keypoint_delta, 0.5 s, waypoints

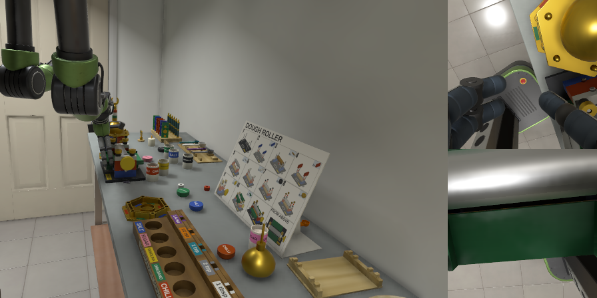R -419 388 1156, 12 99 7, 43 1 -90, 126, tips 0 -73 145, 12 72 146, -12 73 146. L -535 254 1301, 0 100 0, 100 0 1, 28, tips 0 23 145, 12 -22 147, -12 -22 146. Base. Camera 456, 3 26 96, 100 -10 0

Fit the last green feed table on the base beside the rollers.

R500500500t500497500i500502500m500502500 L500500500505500500496500500t500500500i500500500m500500500 B500500500
